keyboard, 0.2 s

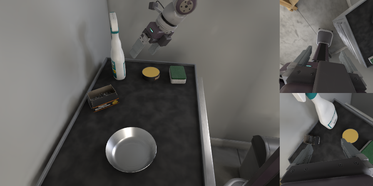R 8 359 615, -53 84 15, 66 30 69, 94. L 345 241 125, 0 100 0, -58 0 81, 94. Camera 536, -1 68 74, 100 1 0

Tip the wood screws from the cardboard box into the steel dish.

R> a38 f23 s37 i7 q23 j8
